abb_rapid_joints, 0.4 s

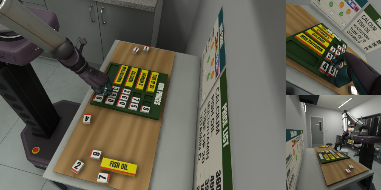R joints 56 51 40 138 16 -35 -53, 402 -52 45, 0 0 -100, 100 0 0, 31, tips 14 24 124, 24 70 126, 6 70 125, -10 43 56, -22 42 51. Torso joints 780. Base. Camera 642 -515 682, -8 61 -79, 97 22 7
MoveAbsJ [56.2,51.2,40.4,137.8,16.3,-34.9,-53.1], vmax, fine, tool0;
g_MoveTo 30.7;
Set_thumb [14.2,24.3,124.3];
Set_index [23.6,70.0,125.6];
Set_middle [6.0,70.0,125.5];
Set_ring [-10.3,42.8,55.8];
Set_little [-22.0,41.7,51.0];
Set_torso [780.1];
Set_base [0.0,0.0,0.0];

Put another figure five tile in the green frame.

MoveAbsJ [55.9,51.7,40.2,137.6,16.2,-35.1,-53.1], vmax, fine, tool0;
g_MoveTo 15.6;
Set_thumb [14.9,43.4,119.3];
Set_index [22.5,59.8,123.4];
Set_middle [5.4,59.7,122.2];
Set_ring [-10.7,42.5,55.6];
Set_little [-21.6,41.7,50.9];
Set_base [0.0,-0.1,0.0];
